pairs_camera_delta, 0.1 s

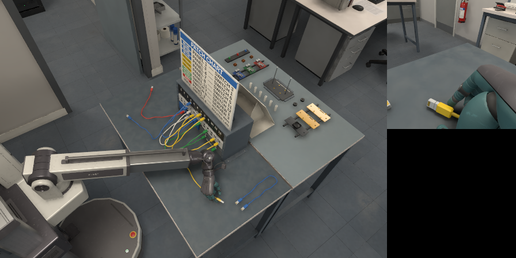R 126 358 1458, 48 70 54, -44 72 -54, 14, tips 15 22 121, 15 69 123, 6 35 83, -9 30 76, -18 31 67. Base. Camera 1400, 0 -59 -80

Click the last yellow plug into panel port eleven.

position x=+0 y=-1 z=-1 grip=-4 thumb thumb_x=+0 thumb_y=+4 thumb_z=+1 index index_x=+0 index_y=-1 index_z=+0 middle middle_x=+0 middle_y=+1 middle_z=+3 ring ring_x=+0 ring_y=+1 ring_z=+2 little little_x=+0 little_y=+1 little_z=+3 | base forward=+0 left=+0 turn_left=+0.0
